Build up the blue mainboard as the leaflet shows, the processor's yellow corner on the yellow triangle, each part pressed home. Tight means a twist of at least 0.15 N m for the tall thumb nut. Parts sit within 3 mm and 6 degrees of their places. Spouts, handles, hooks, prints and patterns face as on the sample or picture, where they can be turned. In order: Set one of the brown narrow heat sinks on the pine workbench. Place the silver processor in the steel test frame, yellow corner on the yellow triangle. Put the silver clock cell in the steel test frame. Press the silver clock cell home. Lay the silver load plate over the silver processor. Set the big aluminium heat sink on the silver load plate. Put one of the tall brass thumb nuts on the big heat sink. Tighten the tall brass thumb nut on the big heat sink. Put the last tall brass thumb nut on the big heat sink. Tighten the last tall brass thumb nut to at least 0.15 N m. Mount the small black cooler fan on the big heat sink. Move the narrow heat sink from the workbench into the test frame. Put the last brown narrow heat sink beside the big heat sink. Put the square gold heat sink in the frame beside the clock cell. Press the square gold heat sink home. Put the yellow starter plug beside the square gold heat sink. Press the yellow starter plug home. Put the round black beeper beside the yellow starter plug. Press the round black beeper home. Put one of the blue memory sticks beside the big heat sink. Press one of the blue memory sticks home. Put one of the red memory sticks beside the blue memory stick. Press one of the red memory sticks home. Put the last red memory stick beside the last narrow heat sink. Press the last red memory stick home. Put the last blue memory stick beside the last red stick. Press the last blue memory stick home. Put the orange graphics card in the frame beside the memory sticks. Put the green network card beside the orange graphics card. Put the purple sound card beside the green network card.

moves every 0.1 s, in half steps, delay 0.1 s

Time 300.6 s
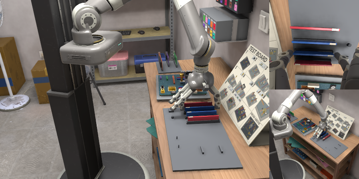C528 R564673526500600500400500502132t500421676i530624657m500577679r470625657e529532584

Ri500501499m500499500r500501499
Rt500509502i500498502m500486502r500499501
Rt500522503i500494505m500470502r500494505
Rt500527503i500493506m500460500
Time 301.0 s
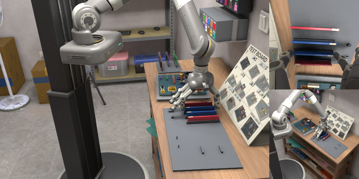C528 R564673526500600500400500502130t500420677i530624657m500573679r470624657e529532584

R500490500t500525503i500492506m500460500r500492506
R500472500t500527502i500492506m500457499r500492506
R500458507500488500500i500492506r500492505
R499452521500470500500i500492505r500492505
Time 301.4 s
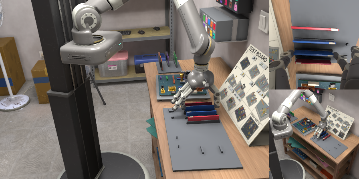C528 R564670526500600500400500502127t500422677i530614665m500572679r470615665e528530585

R502458532500452500500i500492505r500492505
R501470540500436500500i500492505r500492505
R501482545499428502500i500492505r500492505
R502490548499426502500i500493504r500491504
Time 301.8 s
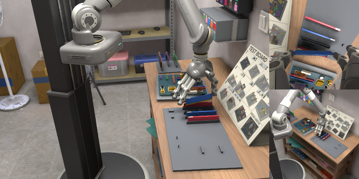C528 R564661533500600500406500467126t500423677i530605671m500572679r470605671e522520586

R502494548502428501500i500496502r500492504
R503496546502428501500
R503498546500426500500i500498500e487482499
R502500548500428500500e488484500
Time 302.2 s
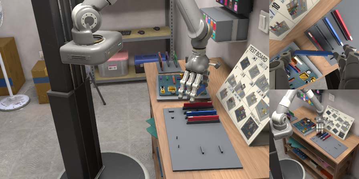C528 R565660545500600500445500417126t500423677i530598675m500572679r470595676e517513585

R502498548502428501500i500497501e489484496
R501498545502428501500
R501498545501428498500
R500500547501428498500
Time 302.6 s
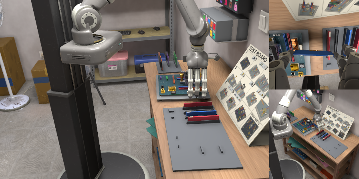C528 R565659554500600500492500400126t500423677i530596676m500572679r470595676e515511585

R500500547500428500500
R503498546500426500500
R502498548502426501500
R502500548502428501500
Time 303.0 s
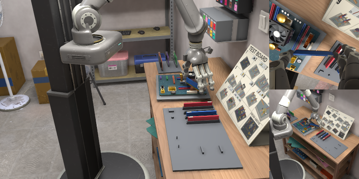C528 R566659565501600500548499412126t500423677i530595676m500572679r470595676e513508583

R503502546500428500500
R501502545500428500500
R501504545500428500500
R502506543500430500500
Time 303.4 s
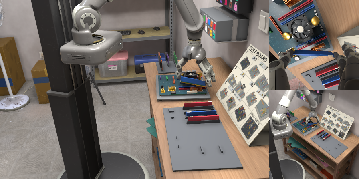C528 R566660575500600500588500452126t500423677i530595676m500572679r470595676e513507582

R503514534500446500500
R502524520500472500500
R499524509502488501500
hold
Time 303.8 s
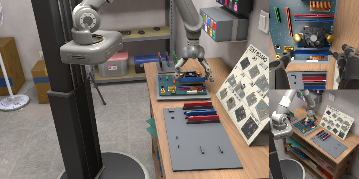C528 R567663583500600500600500491126t500423677i530595676m500572679r470595676e515510582

hold
R498500499
hold
R501504498
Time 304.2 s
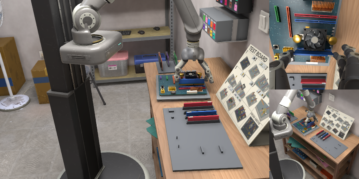C528 R566664583500600500600500493126t500423677i530595676m500572679r470595676e516511581

R501508498498500499500
R501514498
R500514500
R500510500
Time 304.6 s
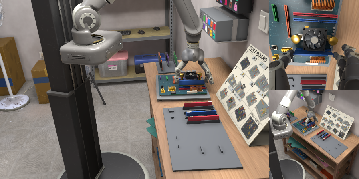C528 R567666583500600500600500493126t500423677i530595676m500572679r470595676e517512582

hold
hold
hold
Rt500520502m500468500
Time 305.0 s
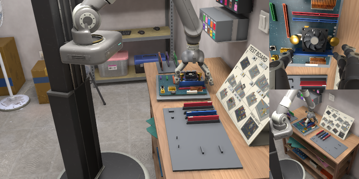C528 R567668583500600500600500493126t500423677i530595676m500572679r470595676e517513582

Rt500507501m500489501
Rt500499500m500501500
Rt500498500m500502500
Rt500497501m500503501
Rt500497501
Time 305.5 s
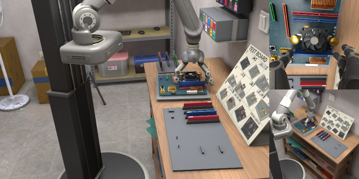C528 R567668583500600500600500493132t500420676i530595676m500575679r470595676e517513582

hold
Rt500499500i500512494m500503500r500512494
Rt500499499i500517491m500503499r500517491
R498496499i500517490m500503499r500517490
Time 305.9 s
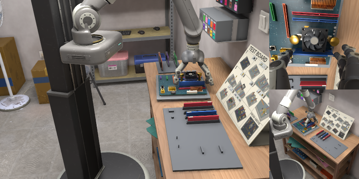C528 R567668583500600500600500493137t500418677i530597675m500578679r470597675e517513582

R498488499i500516489m500502499r500516489
R500478500i500513490m500502499r500514489
R500474500t500499500i500510492
R498484499i500506495r500506495
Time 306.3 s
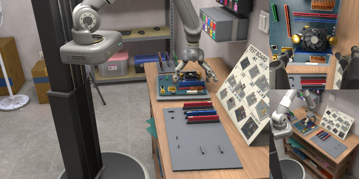C528 R567665583501600500600499493140t500417676i530618662m500581678r470618662e516511582

hold
R500500500
hold
Rt500504500m500495500r500501500
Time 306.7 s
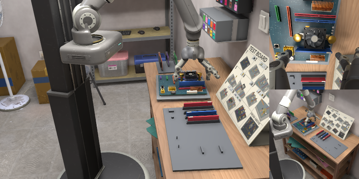C528 R566663583500600500600500493142t500416676i530625657m500581678r470624657e515509582

Rt500512500m500488500
Rm500488500
Rt500509500m500489500
Rt500505499m500495500
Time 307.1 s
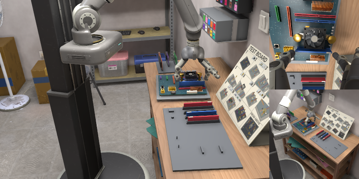C528 R566663583500600500600500493120t500427676i530625657m500570678r470624658e515509582

Rt500504499m500497500
Rt500497500m500494500
Rt500506502i500497503m500481501r500498502
Rt500501500i500500499m500499500r500501499
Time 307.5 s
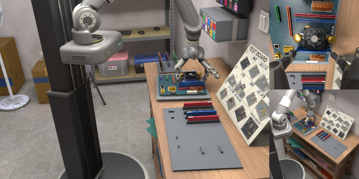C528 R566663583500600500600500493112t500429676i530625657m500564678r470624658e515510582

Rt500503500i500501499m500505500
Rt500501499i500502498
Rr500502498
R500500500
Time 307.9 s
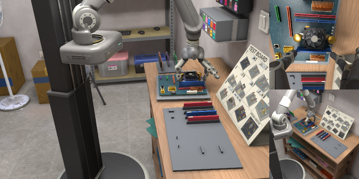C528 R566663583500600500600500493109t500432676i530625657m500565678r470623658e515510582

R502502501502500501500
R501506503
R500510500r500503497
R500512500
R500516500m500501500
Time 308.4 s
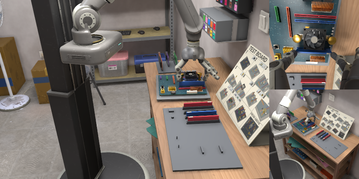C528 R567664583500600500600500493110t500432676i530625657m500565678r470623659e515510581

R499522497
R499526497
R498528499
R498530499
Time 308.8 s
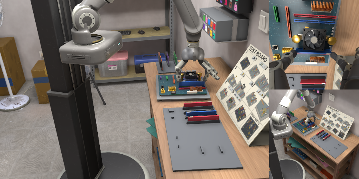C528 R567665583501600501600499493110t500431675i530625657m500564677r470623659e516511581

Rt500502501m500502502
Rm500503502
Rt500503501
R498526499t500501501m500506502
R498514499t500491501m500516501
R498502499t500483501m500525500
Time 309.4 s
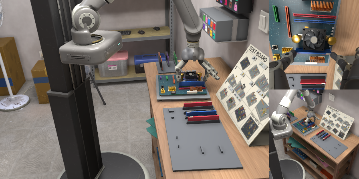C528 R567665583501600501600499493111t500431675i530625657m500564677r470623659e516511581

R498490499t500481500m500526498
R498480499t500487499m500508499
R498482499t500497499m500496500
Rt500502500
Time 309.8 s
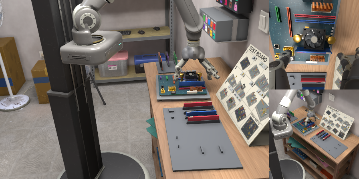C528 R567662583500600500600500493152t500413676i530625657m500588678r470623659e514509581

Rm500496500
hold
R499500497
R500498481
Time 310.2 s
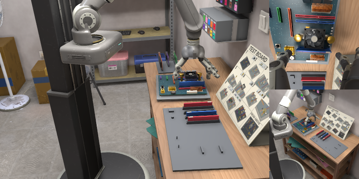C528 R567662583500600500600500493144t500415676i530625657m500582678r470623659e514509581

R500498461500498500500
R497494435
R497492416500498500500
R498492406500496500500
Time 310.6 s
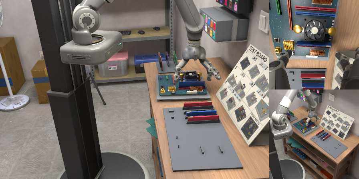C528 R566661575500600500600500494144t500415676i530625657m500582678r470623659e514508576

R498492403
R495494404500498500500
R497494405500498500500
R499498413500496500500
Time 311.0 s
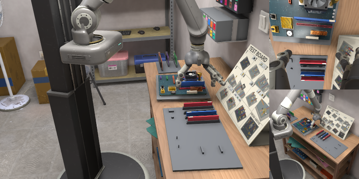C528 R566659553500600501600500496144t500415676i530625657m500582678r470623659e513507562

R497506424
R498518450
R499524478
R501516494
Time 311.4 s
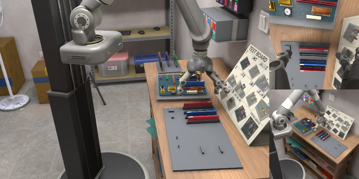C528 R565661537500600501600500498144t500415676i530625657m500582678r470623659e514508552

hold
hold
hold
R499514502498500499500
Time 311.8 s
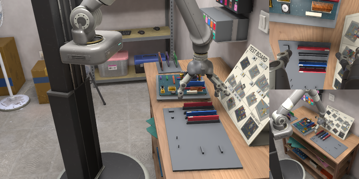C528 R565663536500600501600500498144t500415676i530625657m500582678r470623659e515510551

R499528502
R500538500
R500538500
R500530500
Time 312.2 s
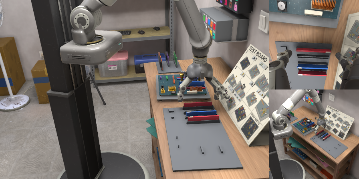C528 R565668536500600500600500498144t500415676i530625657m500582678r470623659e518513551

R500518500
R500508500
hold
R500500500
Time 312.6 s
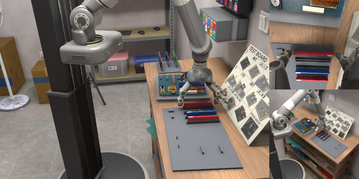C528 R565673536500600500600500498144t500415676i530625657m500582678r470623659e520517550

hold
Rt500504500m500495500r500502498
Rt500512500m500488500
hold
Rt500501501i500499501m500496501
R500500500t500508503i500495504m500484503r500500499
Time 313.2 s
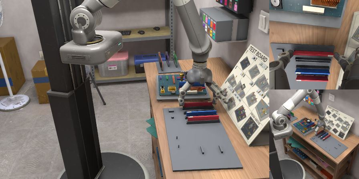C528 R565673536500600500600500498130t500422675i530625657m500575677r470622660e520517550

Rt500519504i500493506m500468503r500497503
R500498500t500527503i500492506m500460501r500494505
R498484499i500492506r500493505
R499466502t500529502i500492506m500459499r500493505
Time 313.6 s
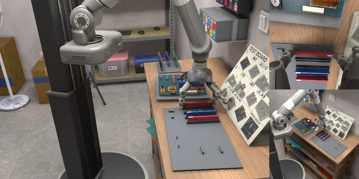C528 R565672536500600500600500498127t500422677i530617663m500572679r470617664e520516550

R499454513i500492505m500458499r500494504
R500450531i500492505r500493505
R501460552499502502500i500492505r500493505
R502474571i500492505r500495503
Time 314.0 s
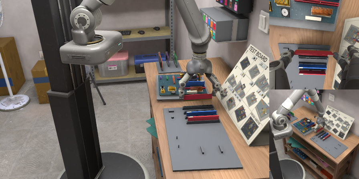C528 R565662541501600500600499498126t500423677i530608669m500572679r470609670e515510554

R502486585500502500500i500492505r500501500e495488562
R504492594500504500500i500491504e496494565
R502498597e499500560
R501502592502502501500e499502556
